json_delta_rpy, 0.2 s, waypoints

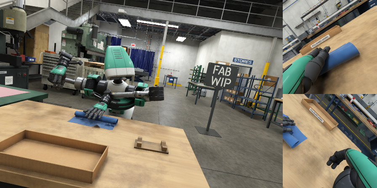R 455 -283 987, 5 1 -100, 98 20 6, 54, tips 15 12 124, 24 82 125, 6 81 125, -10 40 66, -22 39 59. L 505 -38 828, 39 -12 -91, -92 -4 -39, 29, tips 55 -104 75, 27 -143 96, 5 -153 102, -18 -145 98, -40 -123 86. Base. Camera 1367 283 1202, -98 -6 -18, -9 98 16

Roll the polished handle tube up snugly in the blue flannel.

{"right": {"position": {"x": 1.0, "y": -0.1, "z": -0.1}, "grip": 0.56, "thumb": {"thumb_x": -0.1, "thumb_y": -0.4, "thumb_z": 0.0}, "index": {"index_x": 0.0, "index_y": -0.2, "index_z": 0.0}, "middle": {"middle_x": 0.0, "middle_y": 0.3, "middle_z": 0.2}, "ring": {"ring_x": 0.0, "ring_y": 0.0, "ring_z": 0.1}, "little": {"little_x": 0.4, "little_y": 0.2, "little_z": -0.4}}, "left": {"position": {"x": 35.1, "y": -0.9, "z": -6.4}, "rotation": {"roll": -1.0, "pitch": 0.5, "yaw": 0.0}, "thumb": {"thumb_x": 0.0, "thumb_y": -0.4, "thumb_z": 0.2}, "index": {"index_x": 0.1, "index_y": -0.2, "index_z": 0.8}, "middle": {"middle_x": 0.2, "middle_y": -0.5, "middle_z": -0.3}, "ring": {"ring_x": -0.2, "ring_y": -0.2, "ring_z": -0.4}, "little": {"little_x": -1.0, "little_y": 2.0, "little_z": 1.0}}, "base": {"forward": 0.1, "left": 0.0, "turn_left": 0.0}}
